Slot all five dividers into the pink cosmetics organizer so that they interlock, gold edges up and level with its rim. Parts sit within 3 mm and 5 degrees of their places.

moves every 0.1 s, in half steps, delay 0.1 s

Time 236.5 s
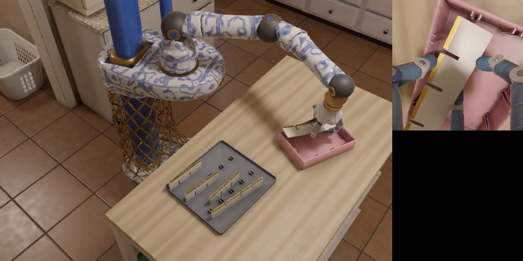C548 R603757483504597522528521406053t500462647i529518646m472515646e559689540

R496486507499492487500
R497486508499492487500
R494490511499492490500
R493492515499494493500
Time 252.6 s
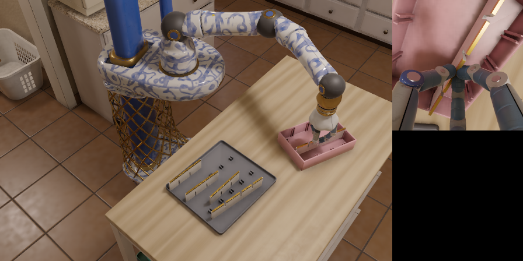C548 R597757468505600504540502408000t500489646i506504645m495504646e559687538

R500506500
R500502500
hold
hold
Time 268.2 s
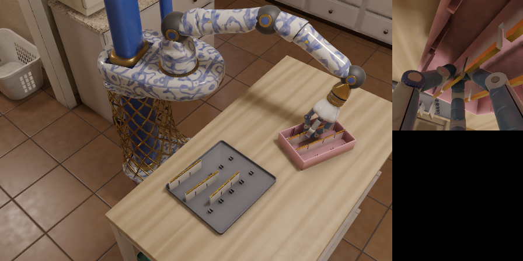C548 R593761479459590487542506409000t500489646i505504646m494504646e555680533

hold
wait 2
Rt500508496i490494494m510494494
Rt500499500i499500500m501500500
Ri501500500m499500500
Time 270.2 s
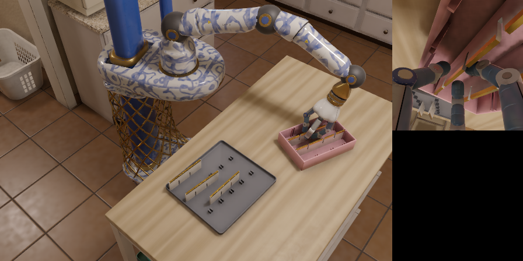C548 R593758479459590487542505409022t500481646i516510646m483510646e555678533

R496448499
R492446494501500499500
R479454484504498496500
R464466474506496492500
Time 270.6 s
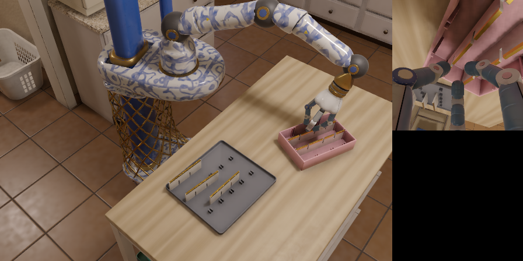C548 R591748477461591488543506410022t500481646i516510646m483510646e552671533

R444482462509496486500
R432494452509494480500
R426498446506490477500
R423498446503488477500e449436482
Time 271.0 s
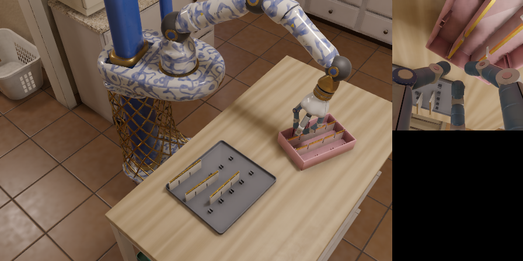C548 R577746468475596491548505413022t500481646i516510646m483510646e542655530

R423500446502488479500
R423500446500490480500
R423500446499488482500
R425500448498488483500
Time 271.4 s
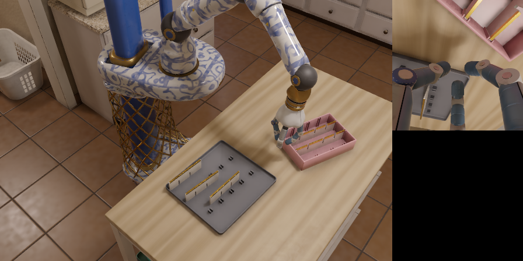C548 R560746456491599490556497417022t500481646i516510646m483510646e531644524

R423502446497490489500
R425502445500490494500
R426502446504492499500
R426502446506492500500
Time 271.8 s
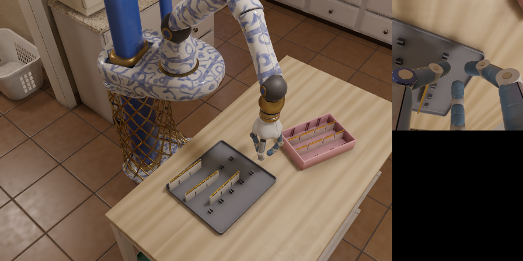C548 R544747445498600491562494422022t500481646i516510646m483510646e521642516

R425502445506492500500
R426502446506490500500
R427504448507490499500
R433506453507492499500
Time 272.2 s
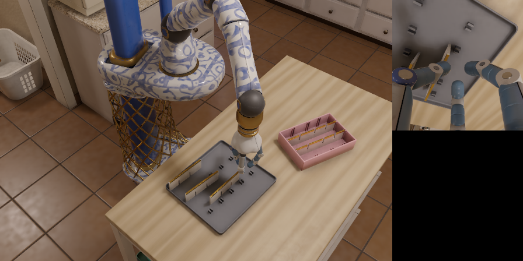C548 R527747434499600495568498426022t500481646i516510646m483510646e513645505

R447510462506494497500
R462512472506496497500
R478512485
R492510494
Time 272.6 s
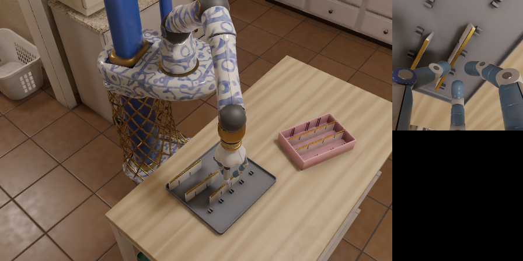C548 R518750427500600500570500429022t500481646i516510646m483510646e508649499

R500506500500500500500
hold
hold
hold
R500502500
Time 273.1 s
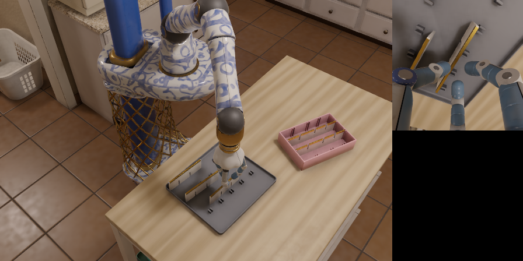C548 R518751427500600500570500429022t500481646i516510646m483510646e508649498

R499506499
R500512500
R500516500500498500500
R499520501
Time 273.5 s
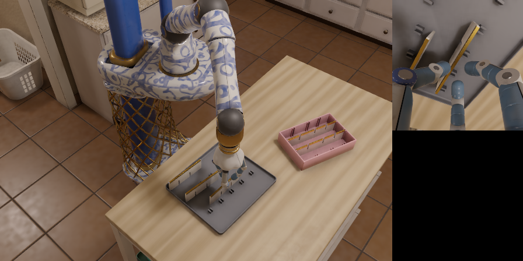C548 R518752427500600500570500429022t500481646i516510646m483510646e508650498

R497522500
R500520500
R500514500
R500510500
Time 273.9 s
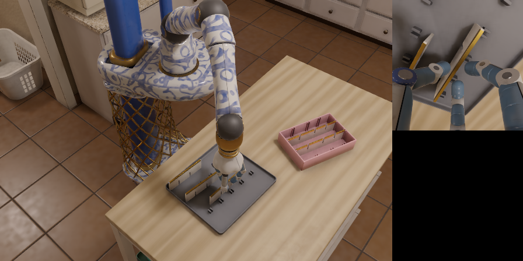C548 R518757427500600500571500429022t500481646i516510646m483510646e508652496

R500506500
hold
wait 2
Rt500504500i496498500m504498500
hold
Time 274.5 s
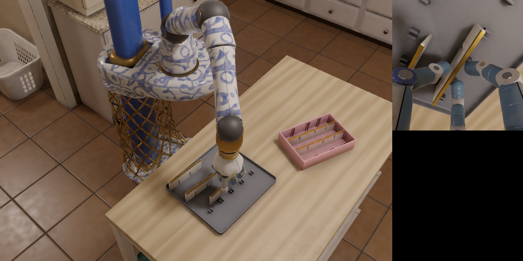C548 R518758427500600500571500429022t500481646i516510646m483510646e508653496

Rt500504500i496498500m504498500
Rt500504500i496497500m504497500
Rt500504500i496497500m504497500
Rt500504500i496497500m504497500
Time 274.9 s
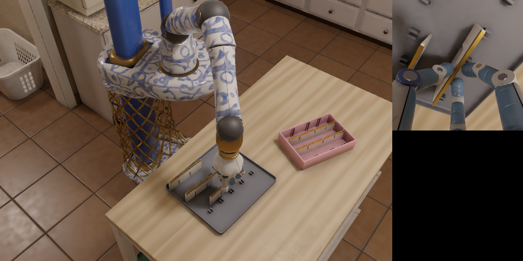C548 R518758427500600500571500429011t500487646i511507647m488507647e508653496

Rt500505500i496497500m504497500
Rt500499500i500500499m505497500
Ri500500499m505497499
Rt500505498i496497498m504497498
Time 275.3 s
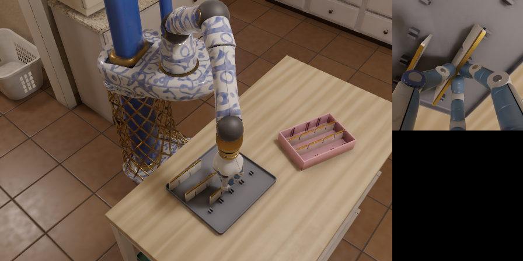C548 R518758427500600500571500429006t500487647i509506647m492505648e508653496

Rt500512495i488493494m510493493
Rt500517492i482489489m517490487
Rt500518490i481488486m519488484
Ri482488487m519488485
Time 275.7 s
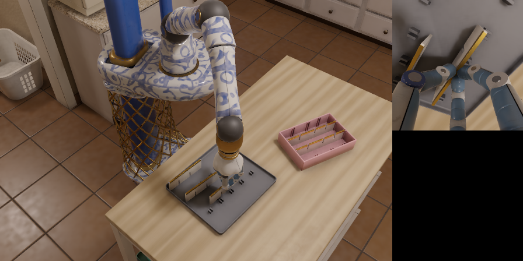C548 R518758427500600500571500429001t500490647i506504646m494504646e508653496

Rt500516491m518488486
Rm517489487
hold
R500496500
R500488500
R500474500
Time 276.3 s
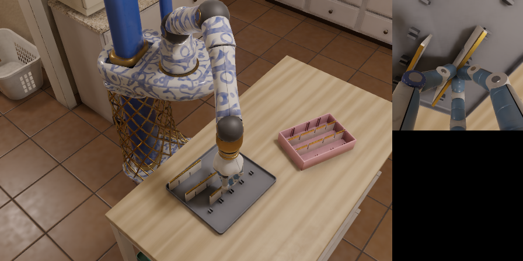C548 R518758427500600500571500429000t500490647i506504645m494504646e508652496

R500456500
R501442501
R501432501
R508434506500496500500
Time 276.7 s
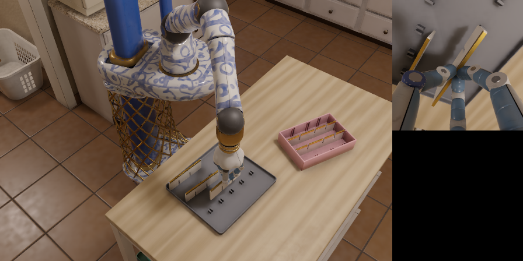C548 R518747428500600500571500429000t500490647i506504645m494504646e507647500

R524444516497490500500e508474531
R543458528493482498500
R561474541489474497500
R574486548485468495500
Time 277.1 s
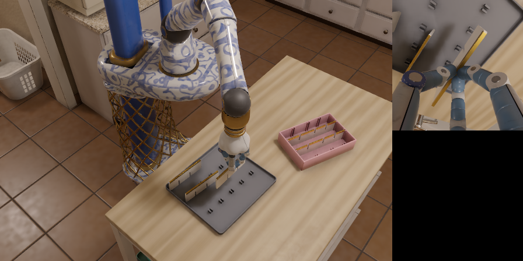C548 R525736432502600496578496437000t500490647i506504645m494504646e509640509

R581492553482466495500
R585494557480464494500
R587496558480462491500
R585496557482462490500
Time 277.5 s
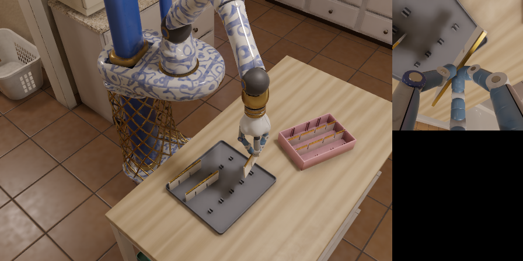C548 R544735443509598483591485461000t500490647i506504645m494504646e510633520

R587496555480462491500
R587496555485464493500
R587498555489464497500
R588500554497462503500t500517490m518489486
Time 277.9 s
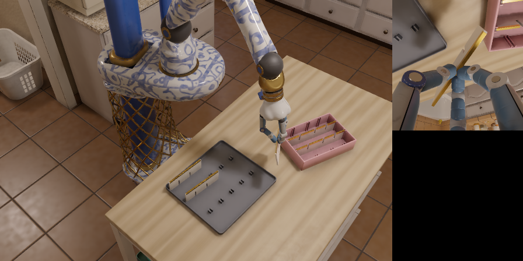C548 R563734454520595474597477491000t500490647i506504645m494504646e512631527

R587502553505464511500
R588504554510464519500
R589506553511464520500
R585510551511464520500
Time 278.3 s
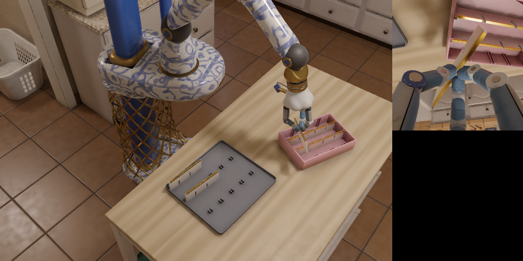C548 R583735466516597484598487518000t500490646i506504645m495504646e522637526

R580514548512466521500
R569516540512472521500
R553520529511480520500
R531518518508488514500
